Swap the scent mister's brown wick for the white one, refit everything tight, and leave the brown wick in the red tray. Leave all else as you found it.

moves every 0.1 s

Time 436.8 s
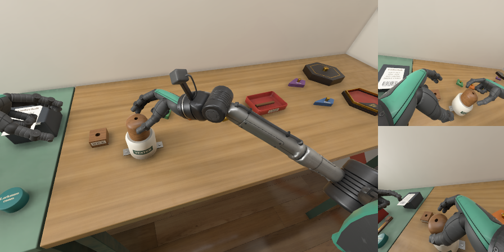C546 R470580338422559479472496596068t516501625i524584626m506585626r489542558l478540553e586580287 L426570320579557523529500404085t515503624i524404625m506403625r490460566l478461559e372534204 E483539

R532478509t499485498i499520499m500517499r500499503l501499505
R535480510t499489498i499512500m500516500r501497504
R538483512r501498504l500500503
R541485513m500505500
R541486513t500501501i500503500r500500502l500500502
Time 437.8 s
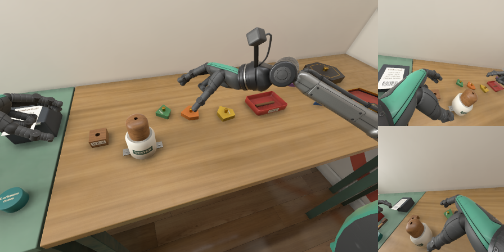C546 R502566348422559479472496596096t515489623i523603625m507604625r491540566l479539560e609559279 L426570321579557523529500404085t515503624i524404625m506403625r490460566l478461559e372534204 E483539

hold
hold
hold
hold
hold
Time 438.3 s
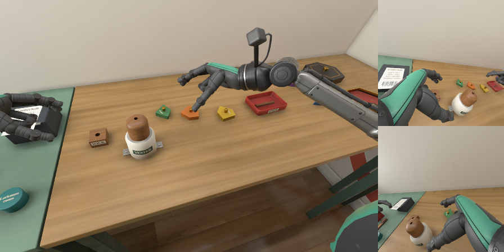C546 R502567348422559479472496596096t515489623i523603625m507604625r491540566l479539560e609559279 L426570321579557523529500404085t515503624i524404625m506403625r490460566l478461559e372534204 E483539

hold
hold
hold
hold
hold
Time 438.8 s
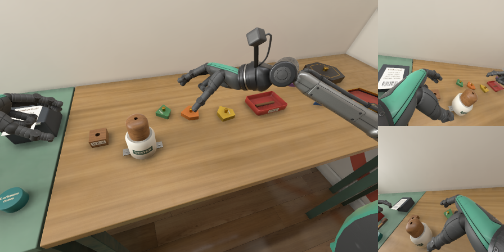C546 R502567348422559479472496596096t515489623i523603625m507604625r491540566l479539560e609559279 L426570321579557523529500404085t515503624i524404625m506403625r490460566l478461559e372534204 E483539

done
